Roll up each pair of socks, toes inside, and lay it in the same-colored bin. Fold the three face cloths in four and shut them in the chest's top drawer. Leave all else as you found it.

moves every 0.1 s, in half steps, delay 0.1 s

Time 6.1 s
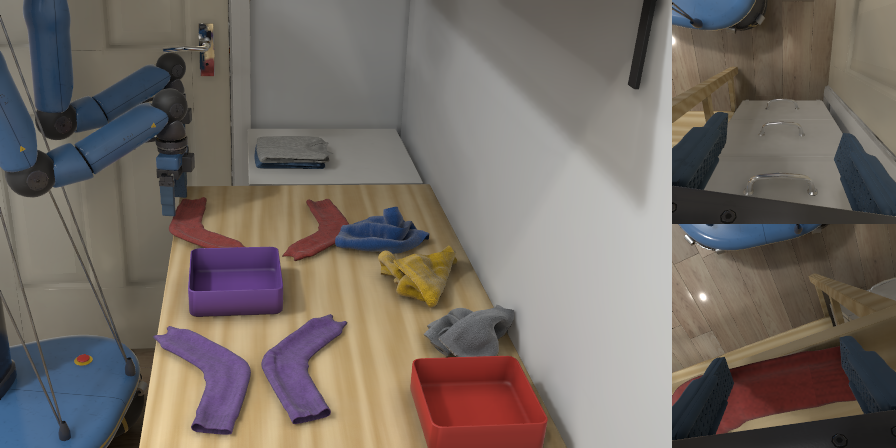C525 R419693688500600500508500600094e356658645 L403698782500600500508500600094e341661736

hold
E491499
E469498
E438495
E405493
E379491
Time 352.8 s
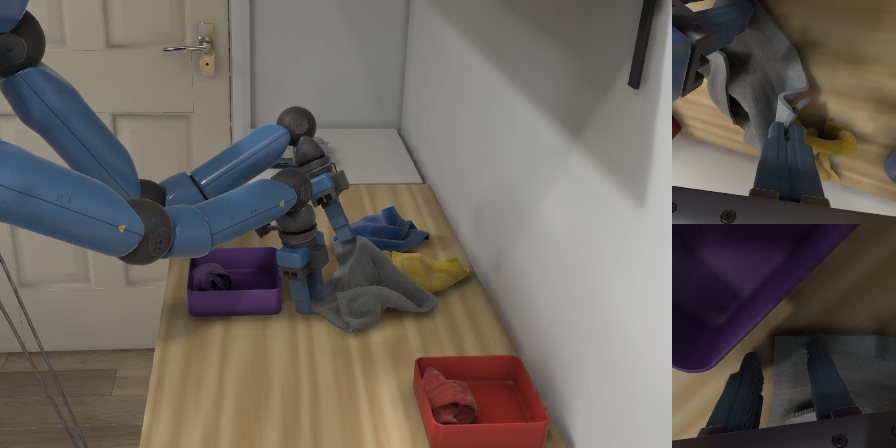C525 R499696586517599500545493589039e437630526 L515673611544585471513526596003e422653598

hold
hold
R500500500500500500495
hold
hold
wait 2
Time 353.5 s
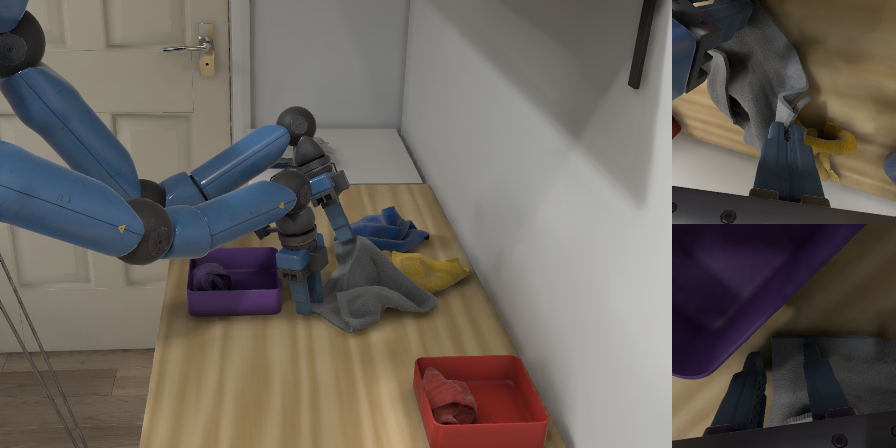C525 R499697587517599500545492589034e437630526 L515673611544585471513526596003e422653598

hold
R500500502498500500495
hold
R502498504500500500495
hold
R504498502500500500495
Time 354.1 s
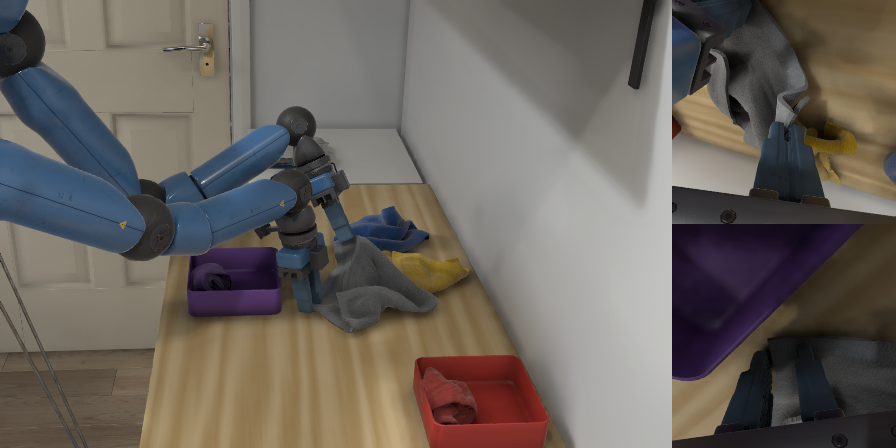C525 R499696587517599499545493589024e438629527 L515673611544585471513526596003e422653598

R504498504
R502500504500500500495
R502500504
R502498504500500500496
R502498504
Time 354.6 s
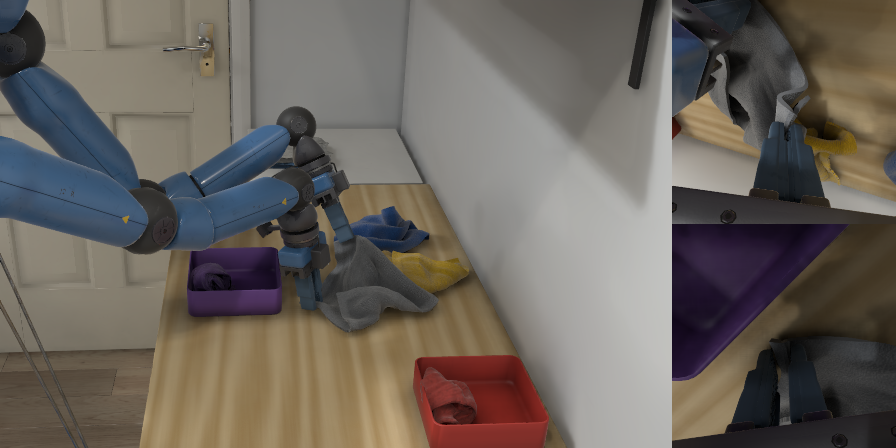C525 R500696588517599499545493589010e438627528 L515673611544585471513526596003e422653598

R502500504500500500497
R502500504
R502498502500500500497
R502498502
hold
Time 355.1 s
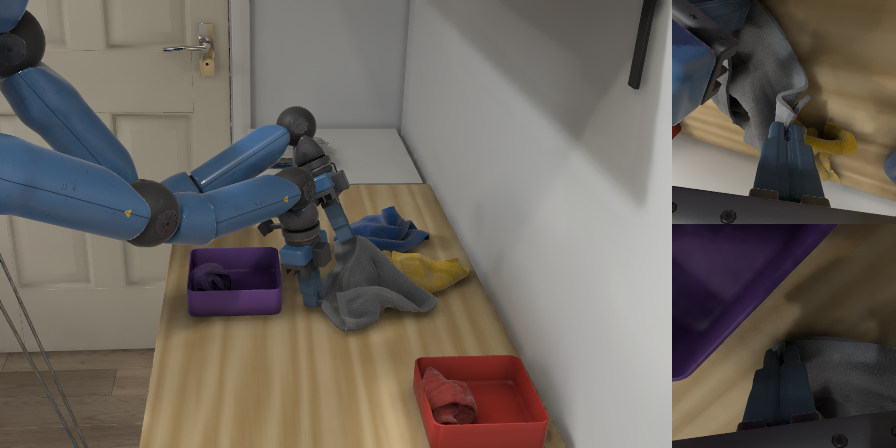C525 R500696589517599499545493589004e439625530 L515673611544585471513526596003e422653598

R500500502
hold
R500498500500500500505
hold
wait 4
R503494492500496498500 L498498496
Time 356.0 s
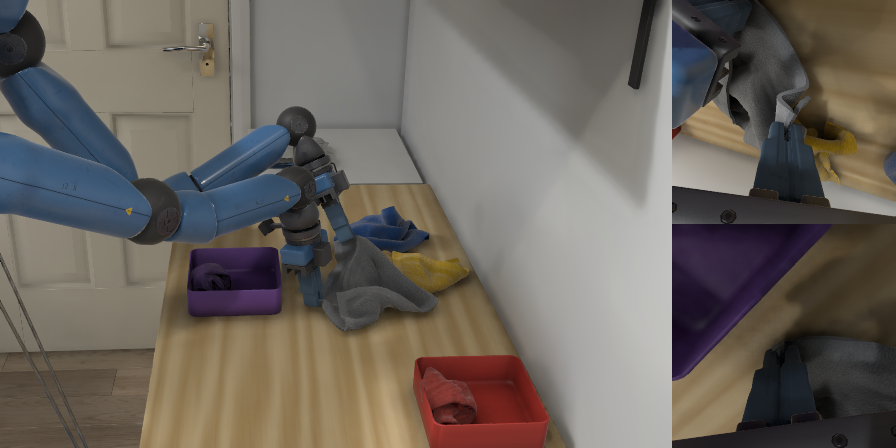C525 R500696590517599499545493589005e440624530 L515673611544585471513526596003e422653598

R506486483500492496500 L499496494502498498500
R509478473501486492500 L497492490508494499500
R512470463499482490500 L496490485510494499500
R511464455499480490500 L494490485510494501500
R511462451497480490500 L491488487508492501500
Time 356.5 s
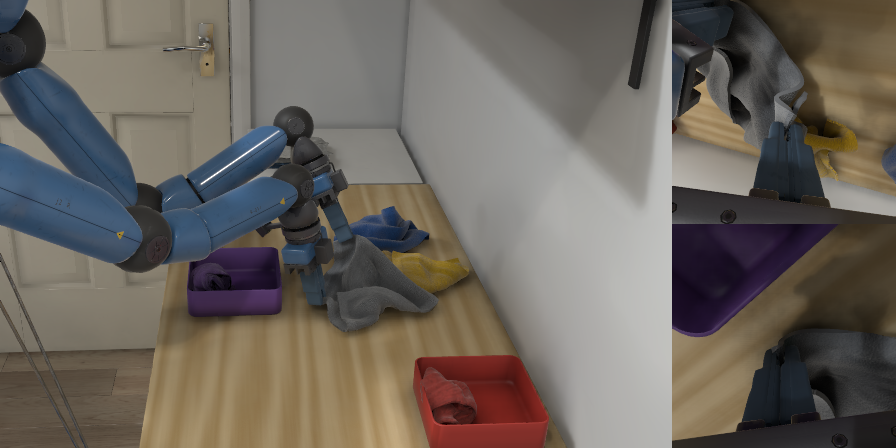C525 R503690583523597502534490594005e435637521 L515672609546586477509521597003e420655595

R511462449495480487500 L487486487508492499500
R512458447493480487500 L483486486508492501500
R510456441493478487500 L479486486510492501500
R510454441493478487500 L480484484510492501500
R512456441493480487500 L482484480508492501500
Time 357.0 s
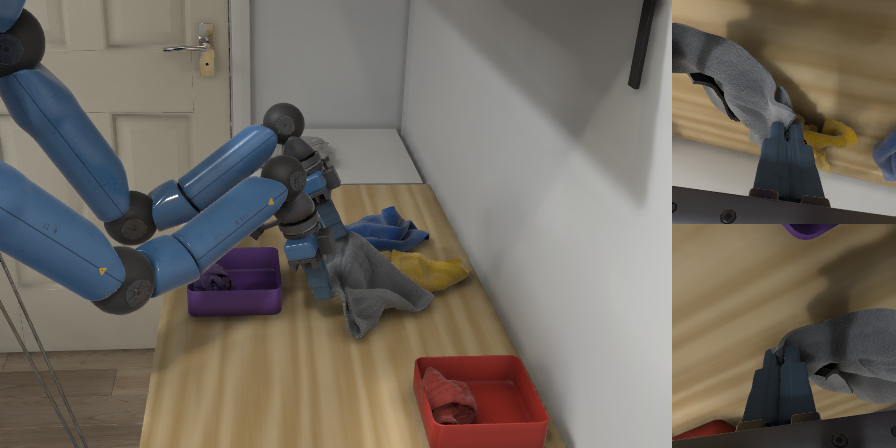C525 R506679568534594504513491599004e431647511 L510668605546588488501512599003e417657590

R512456441493482489500 L486482478508492501500
R512458441493484489500 L491482475508492501500
R515458439493486489500 L491482471508492501500
R517460437493488491500 L493480469510490499500
R517462435493490491500 L495478469512490499500
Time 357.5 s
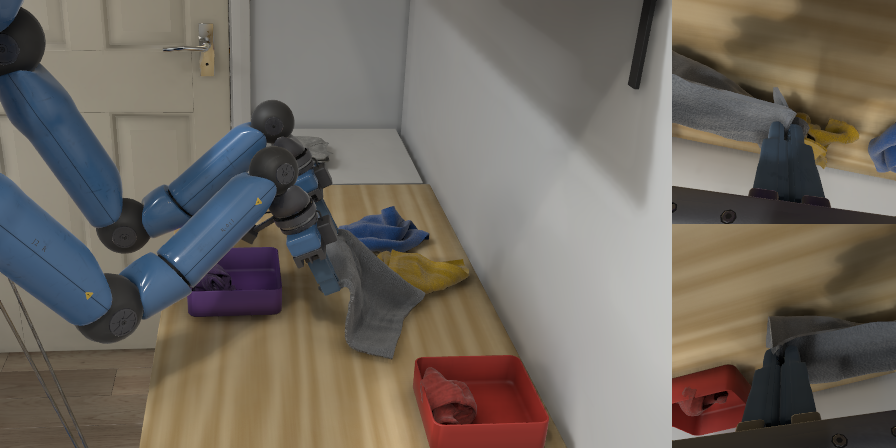C525 R509666552543590507495495600005e429651503 L507663596547588497495506600004e416658585

R514470443491494493500 L496482477510492501500
R513480455492498495500 L497488488508492501500
R509490471492500497505 L498494502
hold
hold
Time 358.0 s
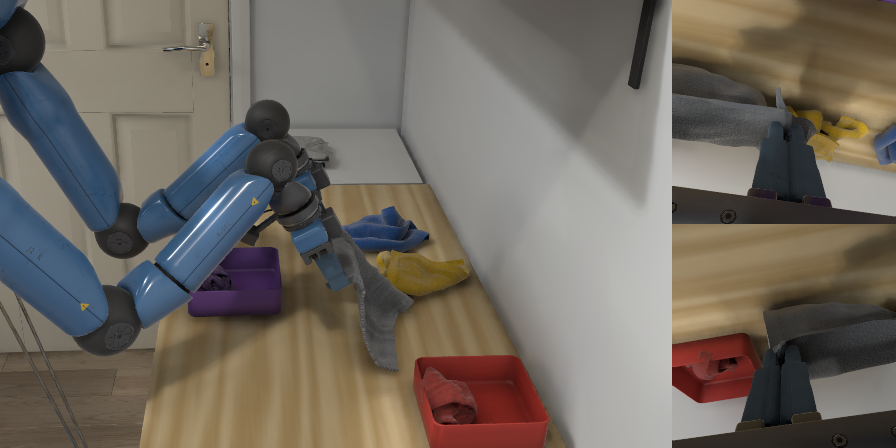C525 R512660544546588508486498599005e430652500 L507660589547588501491503600004e417658582

R504502484496506500500
R504502484
hold
hold
hold
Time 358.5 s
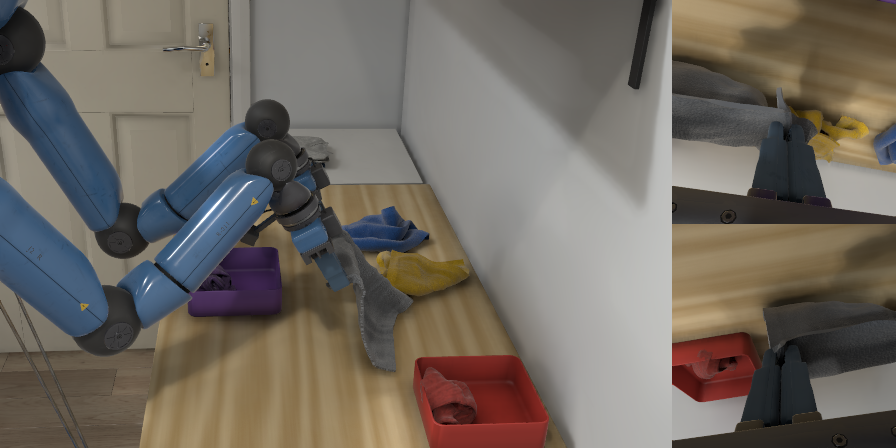C525 R512660544547588508487498599006e430652500 L507660589547588501491504600004e417658582

hold
R503498486e500494500 L498496516e500494500
R504486484e500482500 L498484516e500482500
R504472484e500470500 L498470516e500470500
R503460486e502460500 L498458516e502462500
R503450486e506456503 L498450516e506456501
R503452486e504456502 L498452516e504458500
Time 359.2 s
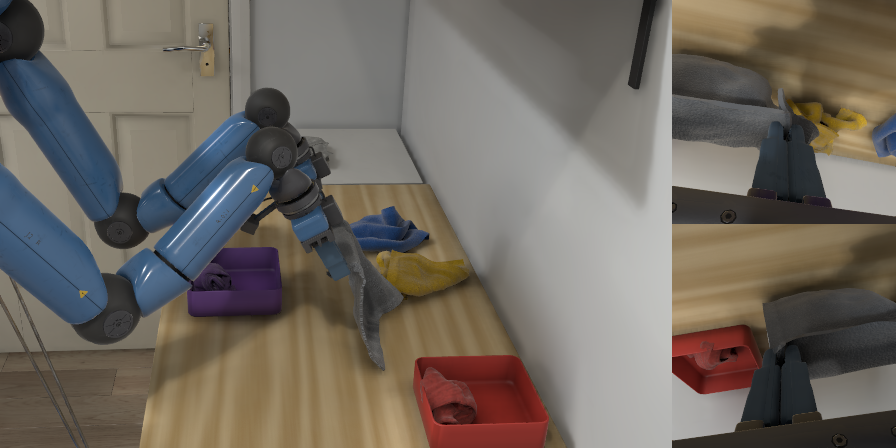C525 R512652544547588508487498599006e430643500 L507652589547588501491503600004e417649582

R503460486e502458500 L498458516e502460500
R503464486e500460500 L498462516e500460500
R504464484e500460500 L498462516e498460500
R503460486e502458500 L498460516e500460500
R503462486e502460500 L498462516e500460500
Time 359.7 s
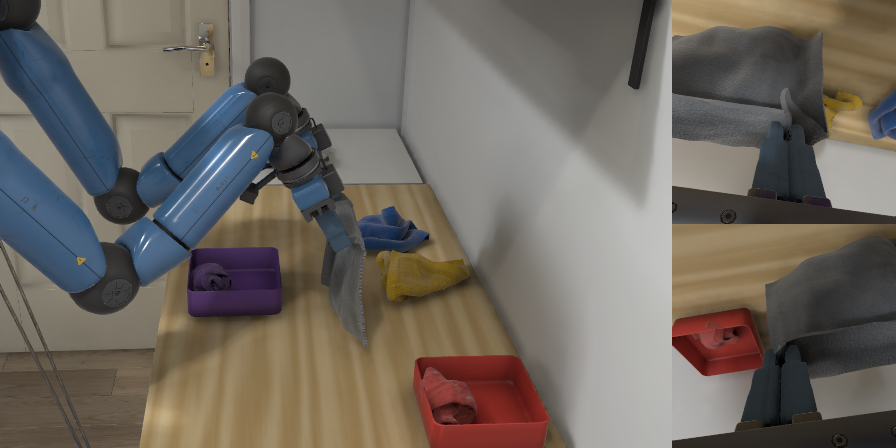C525 R511641544547588508487498599006e430634500 L507641589547588501491503600004e418640582

R505464487e500460500 L498462518e498462500
R505464487e500460500 L498464518e498460500
R503462486e500460500 L498462516e498460500
R504468484e498462498 L498468516e496462500
R504482484e496470496 L498480516e492470499
